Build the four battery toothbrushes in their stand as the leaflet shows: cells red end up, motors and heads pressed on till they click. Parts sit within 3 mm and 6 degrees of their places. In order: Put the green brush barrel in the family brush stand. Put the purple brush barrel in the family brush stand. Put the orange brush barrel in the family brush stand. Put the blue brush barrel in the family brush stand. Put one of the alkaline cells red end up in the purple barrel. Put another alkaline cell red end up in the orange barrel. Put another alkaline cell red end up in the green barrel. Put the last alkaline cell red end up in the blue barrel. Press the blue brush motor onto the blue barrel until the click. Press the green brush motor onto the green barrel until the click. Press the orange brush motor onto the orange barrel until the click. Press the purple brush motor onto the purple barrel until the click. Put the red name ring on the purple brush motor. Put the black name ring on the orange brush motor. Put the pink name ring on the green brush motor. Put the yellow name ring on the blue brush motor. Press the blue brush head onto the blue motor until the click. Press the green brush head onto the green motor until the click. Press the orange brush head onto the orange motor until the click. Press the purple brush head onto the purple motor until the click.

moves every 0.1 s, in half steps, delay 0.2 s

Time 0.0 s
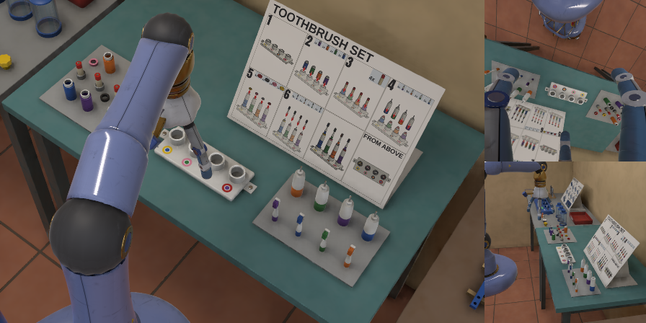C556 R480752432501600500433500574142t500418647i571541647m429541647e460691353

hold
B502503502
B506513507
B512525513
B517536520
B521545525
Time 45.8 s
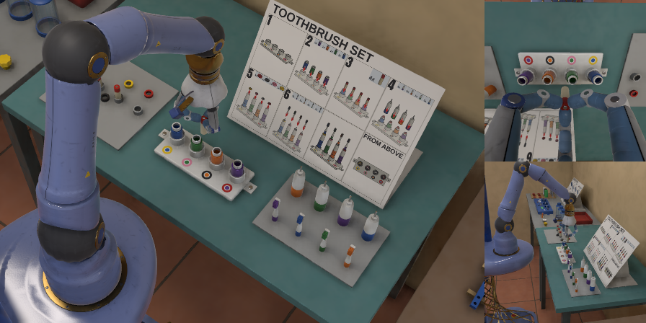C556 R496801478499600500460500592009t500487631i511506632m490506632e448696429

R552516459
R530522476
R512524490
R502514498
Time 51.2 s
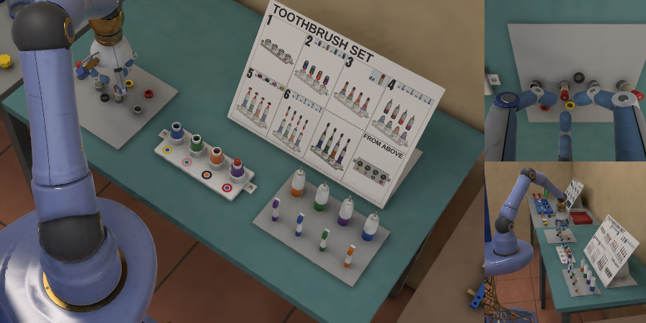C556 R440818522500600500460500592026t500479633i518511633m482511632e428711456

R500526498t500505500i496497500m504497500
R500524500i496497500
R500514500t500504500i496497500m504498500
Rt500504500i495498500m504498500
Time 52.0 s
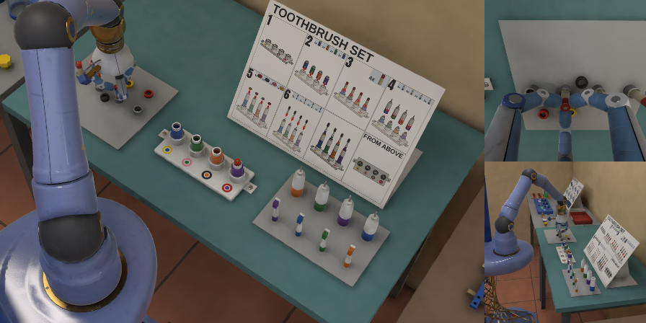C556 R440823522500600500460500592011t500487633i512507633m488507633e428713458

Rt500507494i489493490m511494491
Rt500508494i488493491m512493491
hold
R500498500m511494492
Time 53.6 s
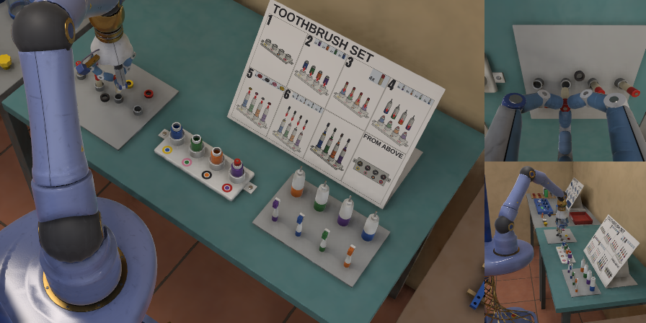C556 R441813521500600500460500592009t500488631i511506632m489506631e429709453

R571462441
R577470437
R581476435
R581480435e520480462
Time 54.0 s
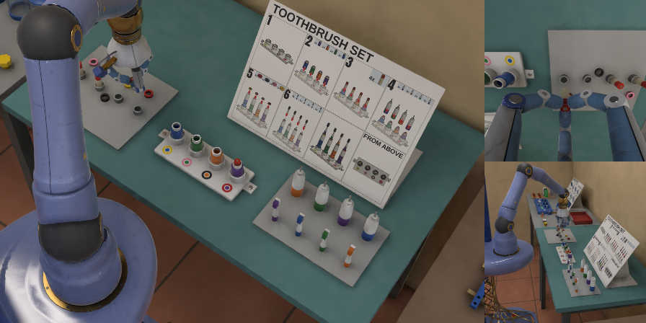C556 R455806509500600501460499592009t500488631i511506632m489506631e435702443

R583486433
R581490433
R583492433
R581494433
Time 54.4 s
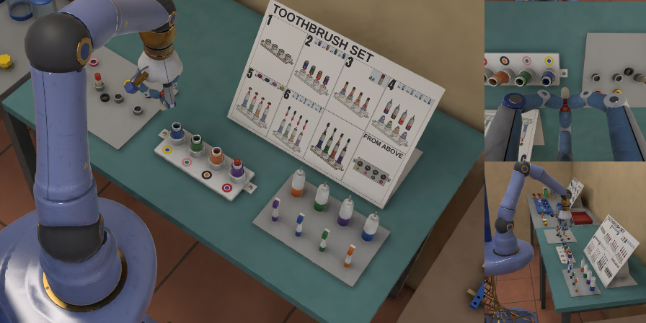C556 R473802495499600500460499592009t500488631i511506632m489506631e440698434

R581498433
R581504433
R569512443
R552518457
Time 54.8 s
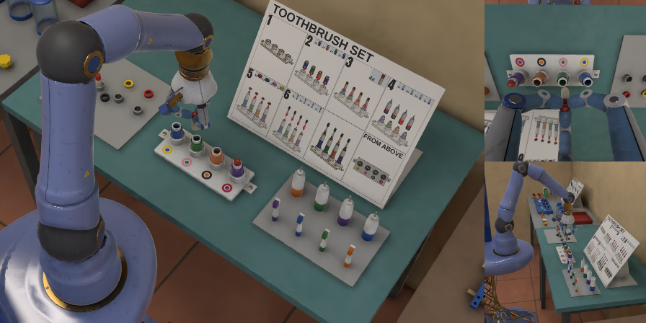C556 R491802481499600500460499592009t500488631i511506632m489506631e445696430

R530522476
R512522490
R504514498
hold
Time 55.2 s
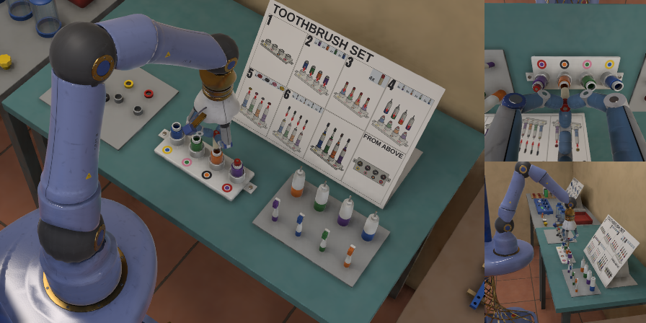C556 R498807475499600500460500592009t500488631i511506632m489506631e449697431

hold
hold
R498504502
R498510502
R498512502
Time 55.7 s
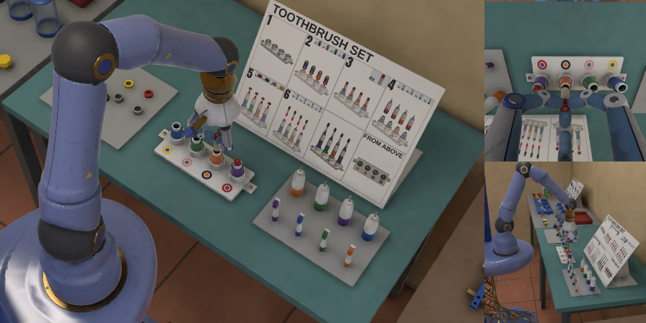C556 R498808475500600500460500592009t500488631i511506632m489506631e449698432

R500514500
R500524500
R500534500
R500536500
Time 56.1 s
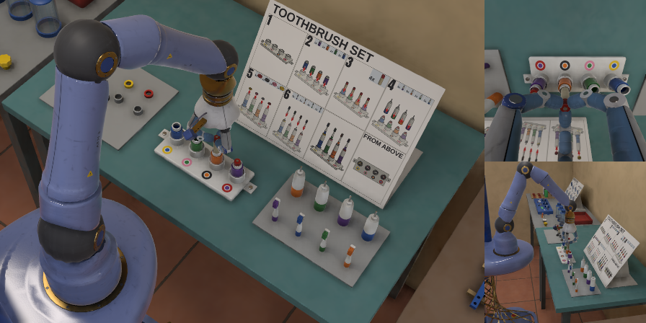C556 R498811475500600500460500592009t500488631i511506632m489506631e450699434

R500530498t500505497i491495494m508495495e502510520
R500522498t500502499i497498498m503498498
R500514500t500499500i501500500m499500500
Rt500499500i501501500m499501500
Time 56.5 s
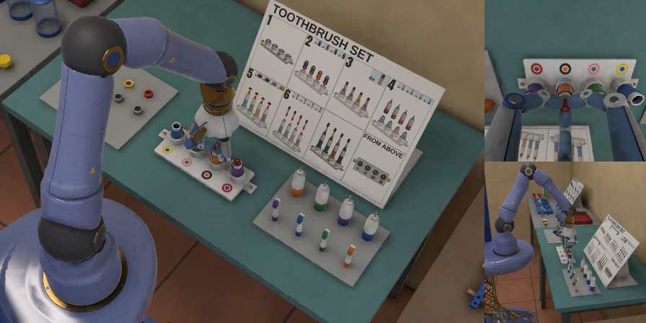C556 R498818475500600500460500592009t500487632i511506632m489506632e451701438

R500502500t500498500i501501500m499501500
Rt500497500i502501500m498501500
Rt500494500i506503500m495503500
Rt500493501i507504501m493504501
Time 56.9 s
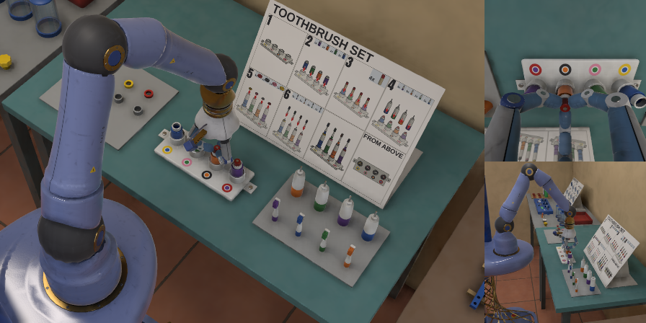C556 R498819475500600500460500592013t500485631i512507632m487507631e451701438

Ri507505501m495503501
Rt500498501i505503502m498501501
Ri501501500
R500494500i499499500
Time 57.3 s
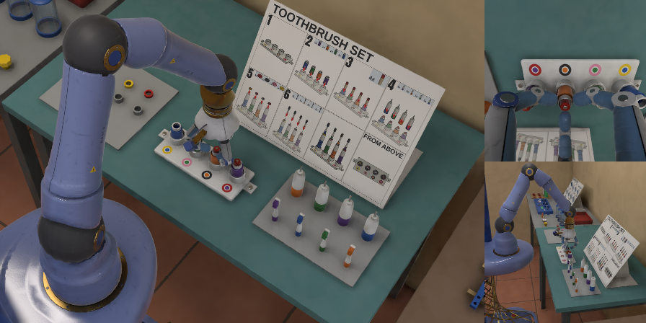C556 R498819475500600500460500592028t500479633i519511632m481511632e451701439

R500482500
R494470504
R480470514
R462474530
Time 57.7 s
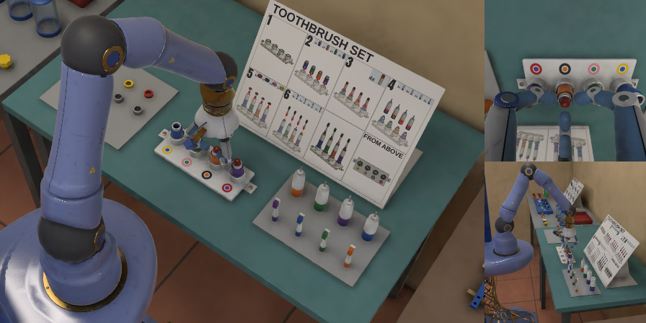C556 R497816475500600500460500592027t500479633i519510632m481510633e450700437

R439482551
R421486565
R413490569
R413494569
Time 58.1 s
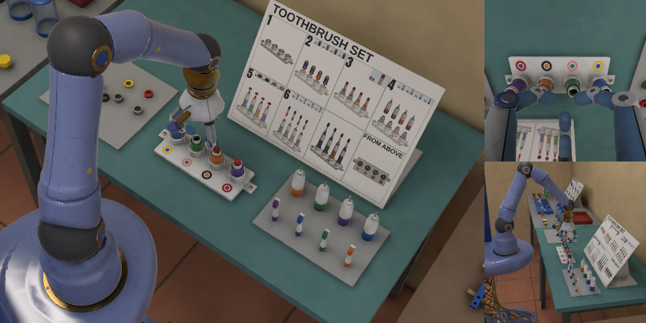C556 R485811485500600500460500592027t500479633i519510632m481510633e444699436

R415496569
R413498571
R413502569e464516532
R411504571e460520536
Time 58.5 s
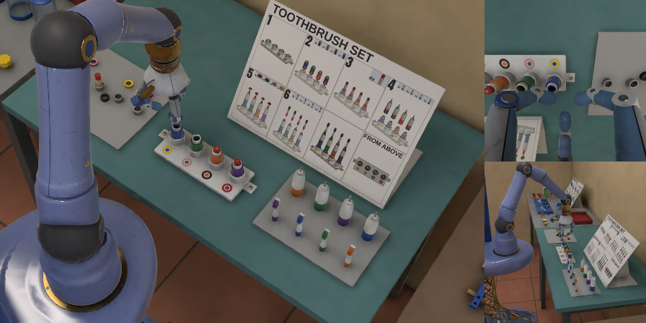C556 R467810500500600499460501592027t500479633i519510632m481510633e438701441

R413504571
R413506569
R413510569
R415514567
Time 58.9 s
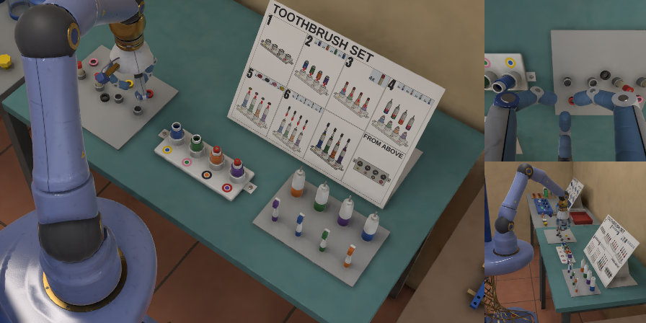C556 R448811515500600499460501592027t500479633i519510632m481510633e430706449

R419518565
R431522557
R454526536
R480524518
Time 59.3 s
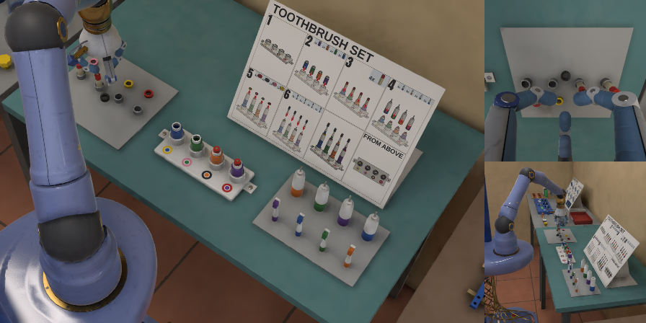C556 R430815529500600499460501592027t500479633i519510632m481510633e423714458

R494514506
hold
hold
hold
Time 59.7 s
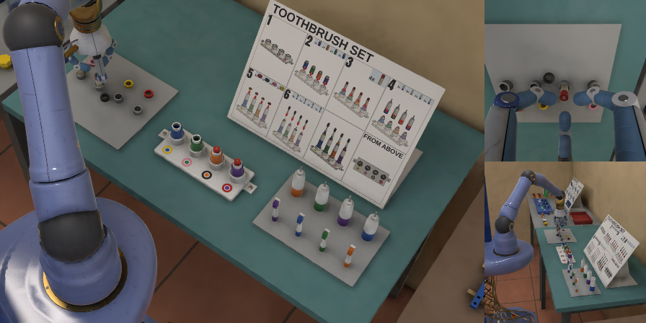C556 R427818531500600500460500592027t500479633i519510632m481510633e422717460

hold
R500510500
R500520500t500503500i498499500m503499500
R502524500t500505500i496498500m505498500
R502522498t500505500m505498500
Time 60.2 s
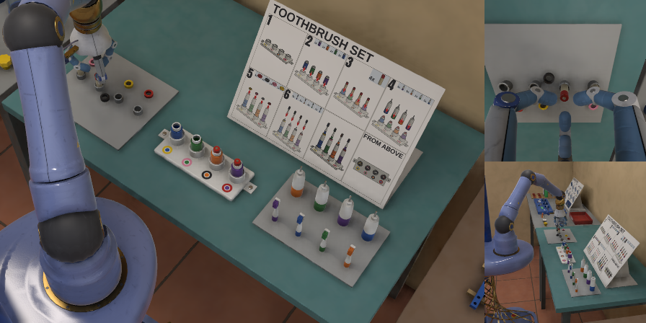C556 R427820531500600500460500592026t500479633i518510632m481510633e422717461

Rt500504500i496498500m504497500
R500504500t500504500i496498500m504497500
Rt500504500i496498500m504497500
Rt500504500i496498500m505497500
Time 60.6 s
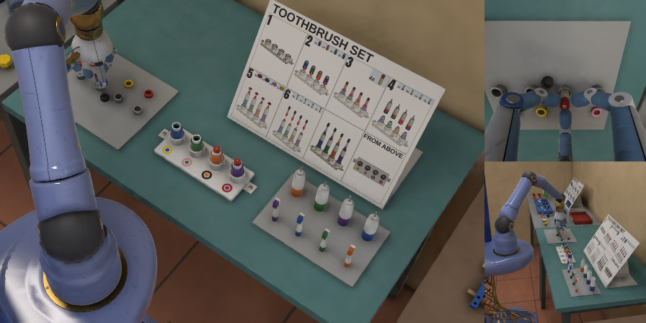C556 R428823531500600500460500592015t500485633i514508632m487508633e422718462

Rt500501499i498499499m503499498
Rt500504496i494496495m507496494
Rt500508493i489494491m511494490
Ri488494491m512493491
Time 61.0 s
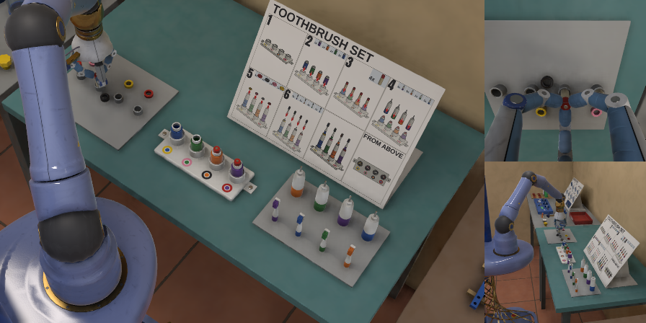C556 R428823531500600500460500592011t500487633i512507633m489506633e422718462

hold
R500498500
R500490500
R500480500
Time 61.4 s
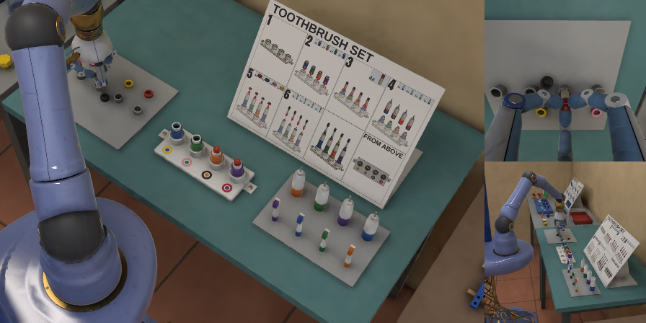C556 R428823531500600500460500592009t500488632i512506631m490506632e422718462

R500468500e494490490
R500464500
R500476500
R502490500
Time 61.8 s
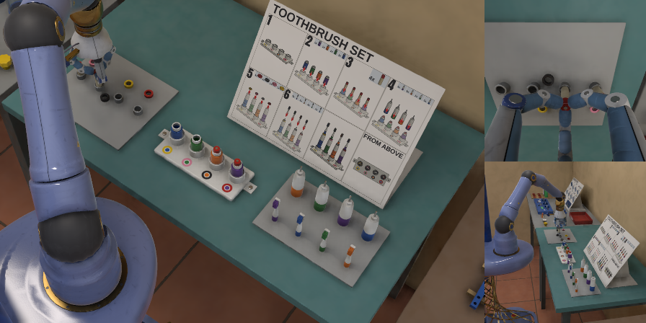C556 R428818531500600500460500592009t500488632i512506631m490506632e421716460

hold
hold
R506484496
R514468488
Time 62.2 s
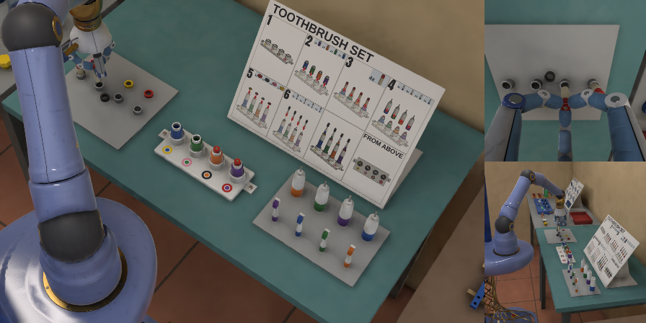C556 R428816531500600500460500592009t500488632i512506631m490506632e421716460

R536458470
R558458453
R573462441
R579468437
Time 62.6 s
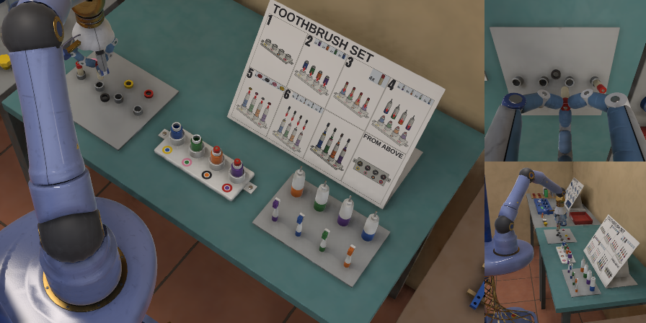C556 R433810527500600500460500592009t500488632i512506631m490506632e425710453

R581476435
R583480433
R583484433
R583488433
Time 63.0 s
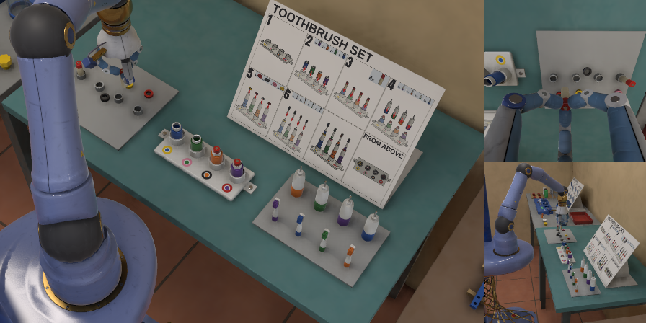C556 R450804513500600501460499592009t500488632i512506631m490506632e433702443

R583492433e520484468
R585494433
R583498433
R581504435
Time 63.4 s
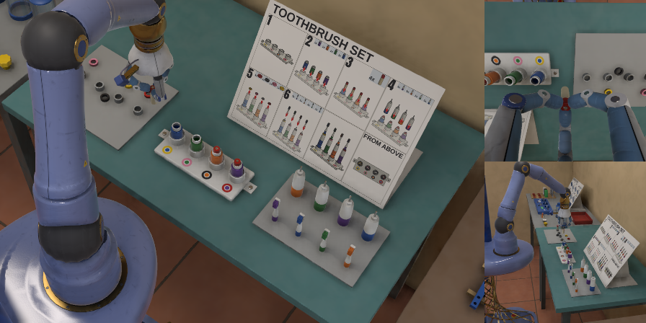C556 R468801499499600501460499592009t500488632i512506631m490506632e438698435

R569512443
R556516455
R532520474
R512524490
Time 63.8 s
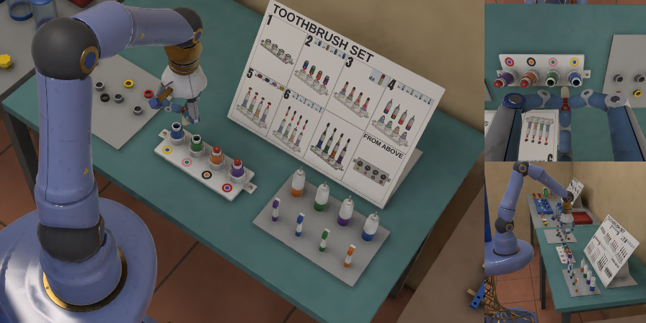C556 R484803486499600500460500592009t500488632i512506631m490506632e443697432

R502516498
hold
hold
hold
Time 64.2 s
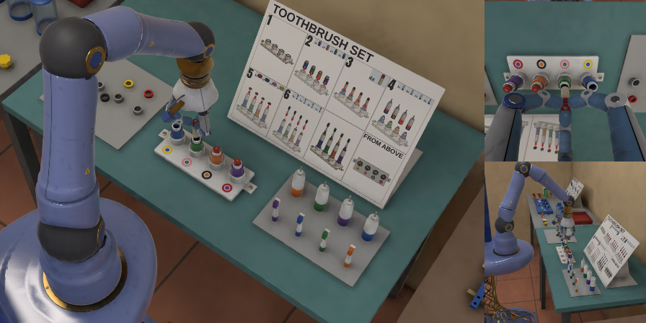C556 R487807484500600500460500592009t500488632i512506631m490506632e444698433

R500506500504500500500
R502510498506500500500
R502512498
R500514500
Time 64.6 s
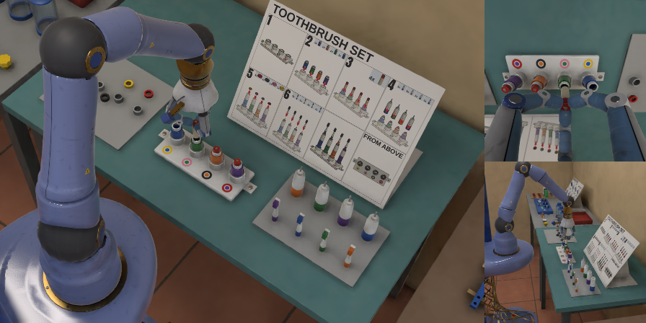C556 R487808484500600502460498592009t500488632i512506631m490506632e444697433

R500524500
R500534500
R500536498
R500534500t500505497i491496494m508494494
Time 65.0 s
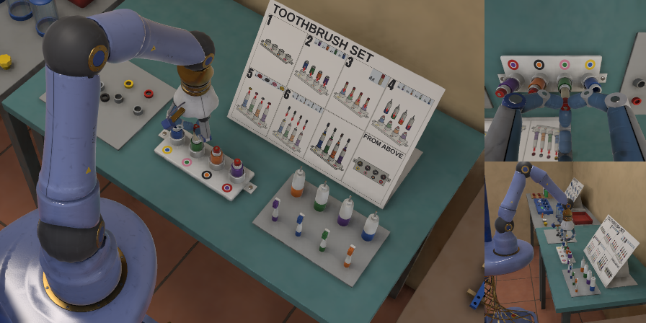C556 R487813484500600502460498592009t500488632i512506631m490506632e445699436

R500524500t500502499i497498498m503498498
R500514500t500499500i501500500m500501500
Rt500499500i501501500m499501500
R500502498t500498500i501501500m498501500
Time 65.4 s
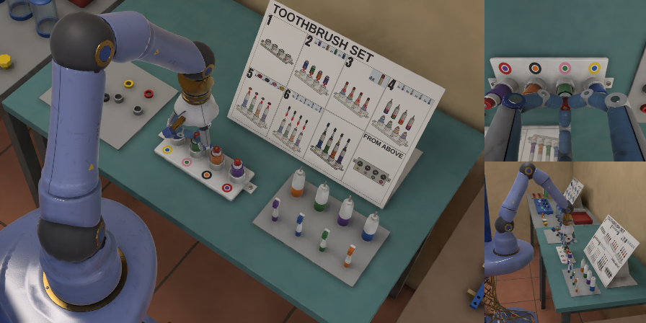C556 R487819484500600502460498592010t500487632i512506632m489506632e447701439

Rt500497500i502501500m498501500
R500502500500500502500t500493500i505503500m494504500
Rt500492501i506504501m492504501
Rt500495501i504503501m492505501
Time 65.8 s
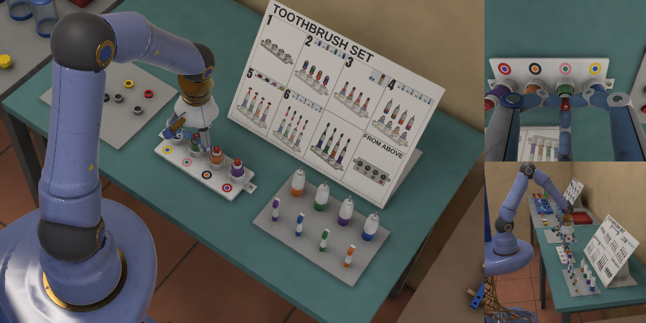C556 R487819483499600502460498592016t500483632i515508632m487508631e447701439

Rt500499501i501501501m493504502
Rm499501500
Rm502499500
R500496500
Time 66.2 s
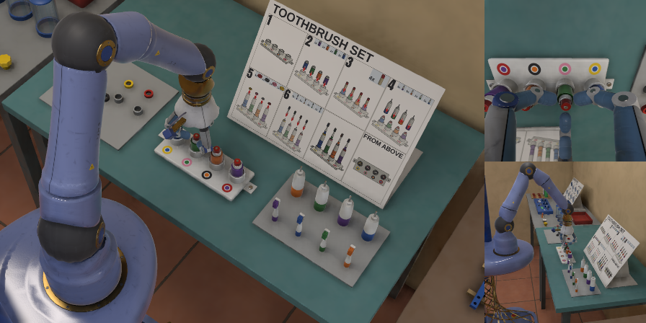C556 R487819484499600502460497592028t500479633i518511633m479512632e447701439

R500484500
R498472502
R482470514
R464474528
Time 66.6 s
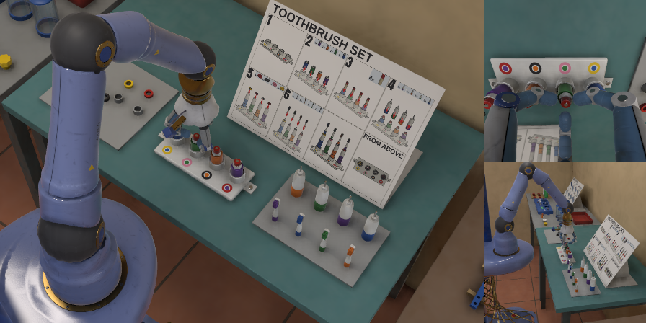C556 R487816484499600502460497592026t500479633i518510633m482511632e446700437

R440480547e468500506
R423484561
R413488569498500500500
R413494571
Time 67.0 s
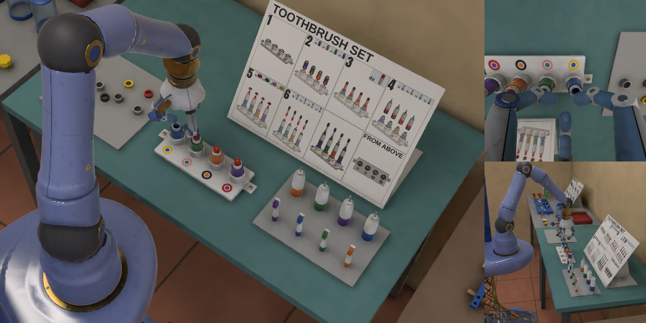C556 R475811493499600502460498592026t500479633i518510633m482511632e440699438

R413498571
R411498571500500500500
R411500569
R411502571
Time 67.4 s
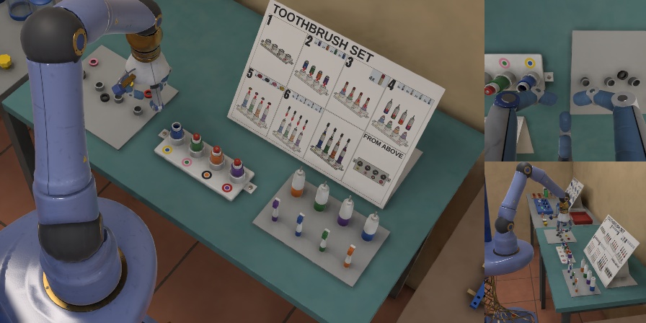C556 R456810508500600501460499592026t500479633i518510633m482511632e433703444

R411504571e458532540
R409508571500500500500
R413510569
R415512569
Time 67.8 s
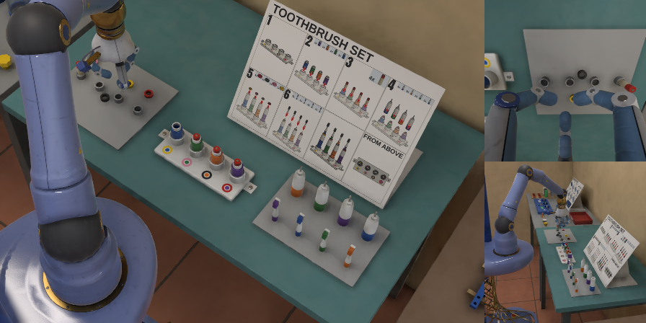C556 R437811523500600500460500592026t500479633i518510633m482511632e425710453

R419518565
R425522559500498502500
R448526543
R474526522
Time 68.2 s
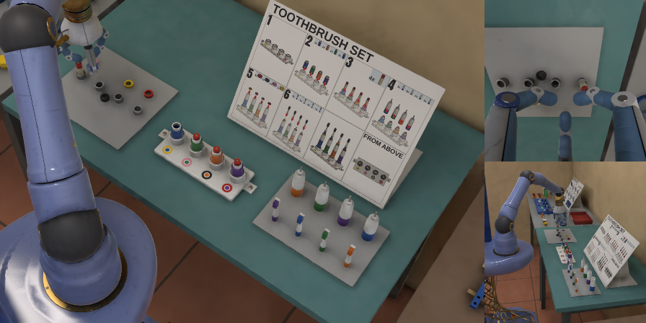C556 R419814537500600499460501592026t500479633i518510633m482511632e418720463

R490516508
R498504502502500500500
hold
R502498500
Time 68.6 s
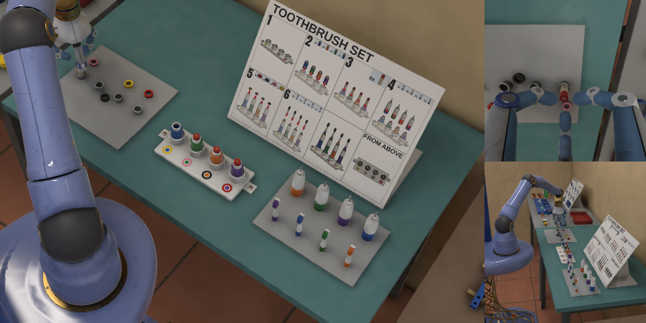C556 R415818540500600499460501592026t500479633i518510633m482511632e416724466

R500502500
R502510500
R504520498t500503500i497499500m502499500
R504524498t500505500i495497500m504498500
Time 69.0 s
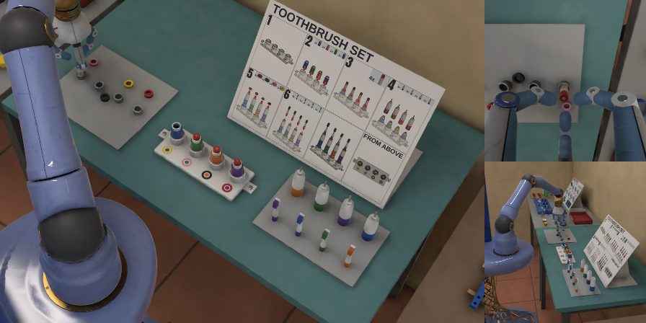C556 R415819540500600500460500592026t500479633i518510633m482511632e416724466

R502522500m504498500
R500512500t500504500i495497500m504498500
Rt500504500i495497500m504497500
Rt500504500i495497500m504497500
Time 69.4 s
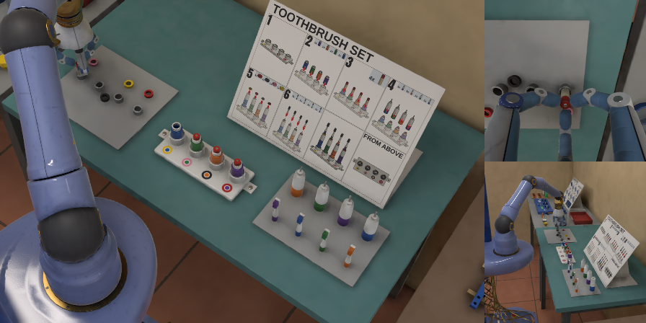C556 R416823540500600500460500592016t500484633i513508633m486509632e416726467

Rt500504500i495497500m504497500
Rt500501498i497498497m503499498
Rt500505495i492496493m507496494
Rt500508493i488493489m512493490
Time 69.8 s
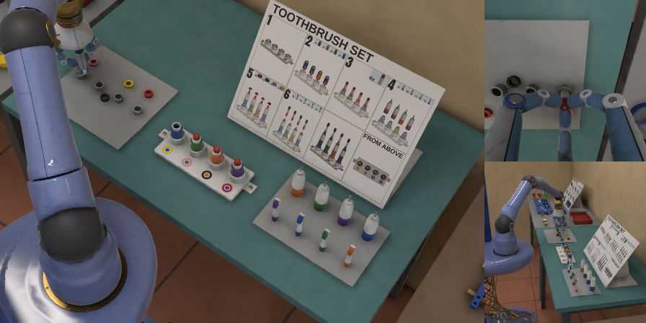C556 R416823540500600500460500592010t500486634i510506634m488507633e416726467

hold
Rt500508495m511494492
hold
R500492500
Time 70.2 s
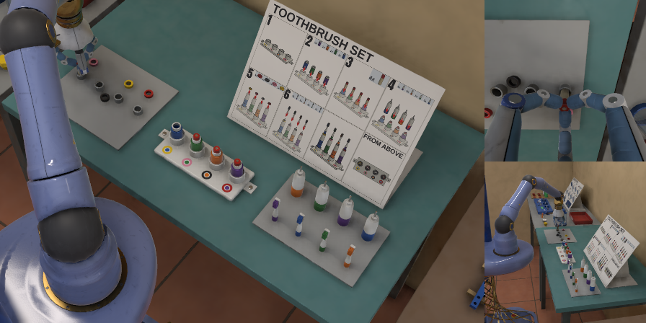C556 R416823540500600500460500592009t500487632i510506632m489507632e416726467

R500480500
R500468500
R500464498
R500474500
hold
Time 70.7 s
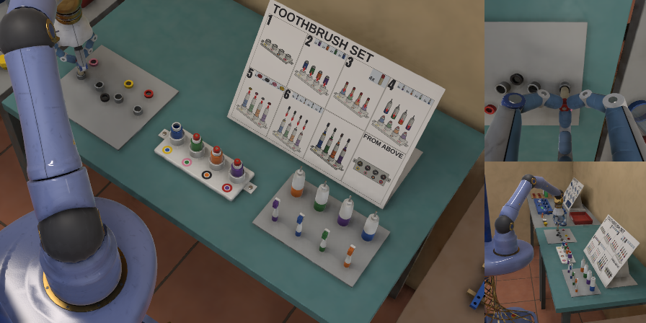C556 R416819540500600500460500592009t500487632i510506632m489507632e417724465

hold
hold
R506484494
R516468488e502480484
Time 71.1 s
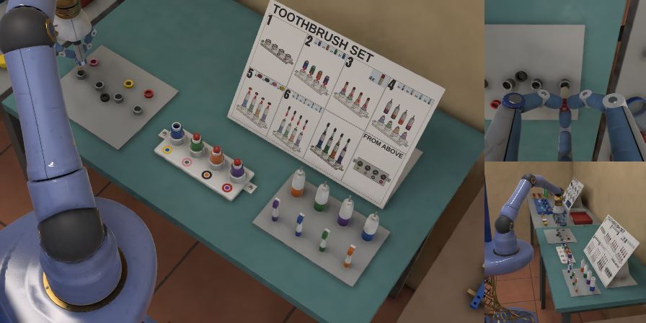C556 R416816540500600500460500592009t500487632i510506632m489507632e417723465

R538458470e510462470
R560456451
R573462441
R579470435
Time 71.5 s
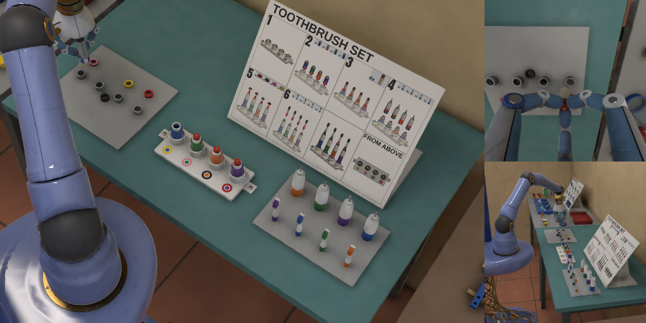C556 R421810536500600500460500592009t500487632i510506632m489507632e419715459

R583476433
R585480431
R585484431
R583488431
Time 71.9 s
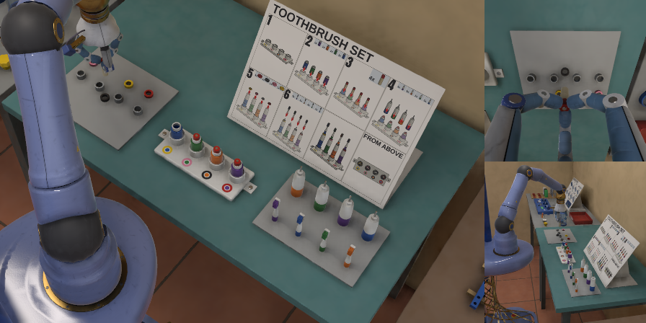C556 R438804522500600500460499592009t500487632i510506632m489507632e427705448

R585490433
R585494431e524480464
R583498433
R581504433
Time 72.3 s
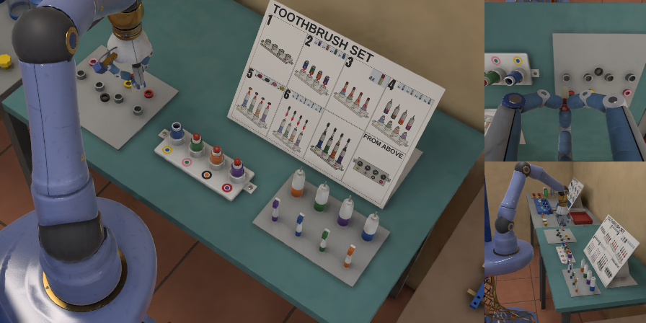C556 R456801507500600500460499592009t500487632i510506632m489507632e434700439

R571510443
R556516455
R532522474
R514524488
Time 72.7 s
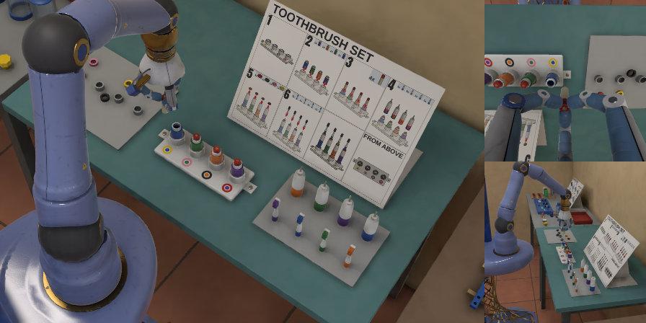C556 R472803494500600500460500591009t500487632i510506632m489507632e439698435

R504514498
hold
R500500500
hold
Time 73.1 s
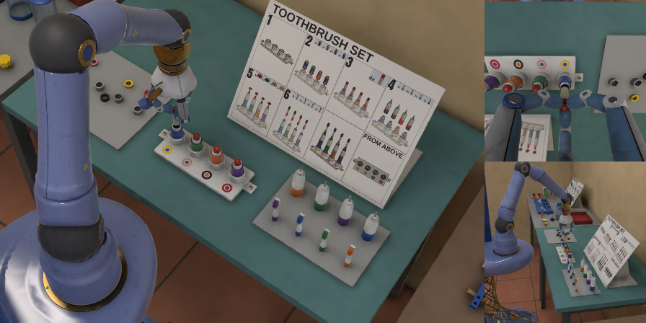C556 R475807492500600500460500592009t500487632i510506632m489507632e440698436

hold
R498504500502500498500
R498510500504500496500
R498512498
R500514498i489492491
